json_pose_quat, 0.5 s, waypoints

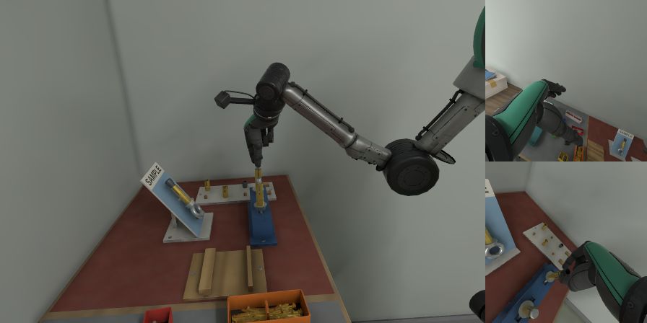R 466 -443 157, 0 -1 -100, 18 -98 1, 3, tips 15 35 124, 16 61 125, 7 45 70, -10 41 62, -21 40 56. L 393 118 569, 49 -63 -60, -82 -56 -8, 96, tips 15 12 123, 21 -106 124, 4 -106 125, -13 -107 122, -28 -104 102. Base. Camera 531 255 398, -4 -94 -33, -100 7 -7
{"right": {"position": [0.466, -0.443, 0.157], "rotation": [0.005, 0.996, 0.091, 0.000], "gripper": 0.003, "thumb": [0.015, 0.035, 0.124], "index": [0.016, 0.061, 0.125], "middle": [0.007, 0.045, 0.070], "ring": [-0.010, 0.041, 0.062], "little": [-0.021, 0.040, 0.056]}, "left": {"position": [0.393, 0.118, 0.569], "rotation": [0.175, 0.782, -0.434, 0.411], "gripper": 0.096, "thumb": [0.015, 0.012, 0.123], "index": [0.021, -0.106, 0.124], "middle": [0.004, -0.106, 0.125], "ring": [-0.013, -0.107, 0.122], "little": [-0.028, -0.104, 0.102]}, "base": [0.000, 0.000, 0.000]}

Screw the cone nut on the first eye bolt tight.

{"right": {"gripper": 0.011, "thumb": [0.009, 0.030, 0.124], "index": [0.020, 0.065, 0.126]}}
